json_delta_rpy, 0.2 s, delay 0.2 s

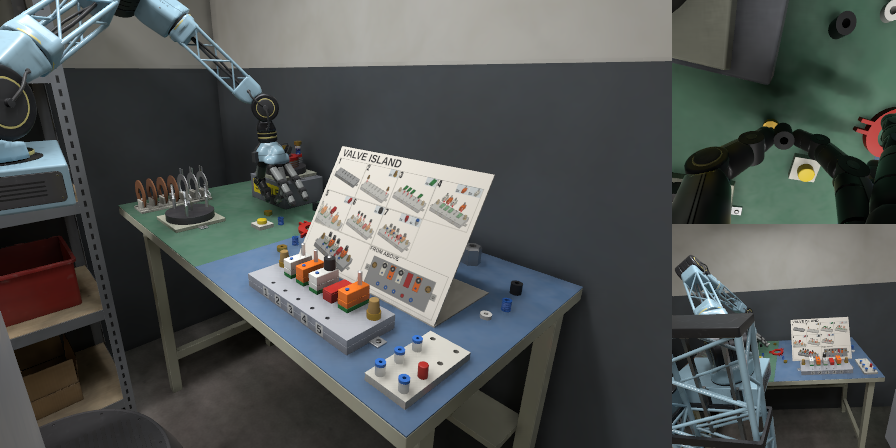R 717 158 67, 2 -5 -100, 29 -96 5, 17, tips 0 -22 175, 30 114 166, 0 18 178, -30 114 165. Base. Camera 150 -1007 443, 54 77 -35, 82 -57 0

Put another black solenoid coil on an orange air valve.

{"arm": {"position": {"x": -31.2, "y": -44.4, "z": 14.1}, "rotation": {"roll": 0.3, "pitch": 0.2, "yaw": 3.4}, "grip": 0.01, "index": {"index_x": 0.0, "index_y": -2.3, "index_z": 1.8}, "ring": {"ring_x": 0.0, "ring_y": -2.2, "ring_z": 1.8}}}
